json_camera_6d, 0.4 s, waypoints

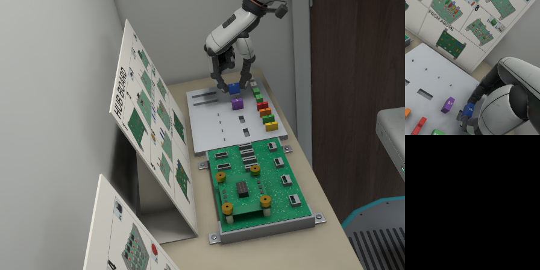R 80 -134 1067, 16 81 56, -98 19 2, 12, tips 21 42 176, 22 87 178, 10 64 89, -14 61 80, -31 59 73. Camera 561, -17 -81 -57
{"arm": {"position": [0.080, -0.134, 1.067], "rotation": [0.094, 0.557, -0.825, -0.982, 0.188, 0.015], "gripper": 0.012, "thumb": [0.021, 0.042, 0.176], "index": [0.022, 0.087, 0.178], "middle": [0.010, 0.064, 0.089], "ring": [-0.014, 0.061, 0.080], "little": [-0.031, 0.059, 0.073]}}

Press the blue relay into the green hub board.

{"arm": {"position": [0.079, -0.134, 1.062], "rotation": [0.093, 0.554, -0.828, -0.982, 0.189, 0.016], "gripper": 0.000, "thumb": [0.022, 0.054, 0.173], "index": [0.023, 0.074, 0.175], "middle": [0.010, 0.064, 0.089], "ring": [-0.014, 0.061, 0.079], "little": [-0.031, 0.059, 0.073]}}
